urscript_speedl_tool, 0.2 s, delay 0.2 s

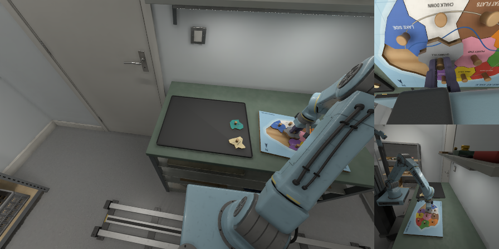R 543 592 413, -1 100 0, 100 1 -9, 13. Base. Camera 637, 0 79 61, 100 0 0

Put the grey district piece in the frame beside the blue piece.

speedl(in_tool([-0.001, 0.001, 0.011, 0.00, 0.04, 0.00]), a=5)
rq_move(254)
set_base([0.000, 0.000, 0.00])
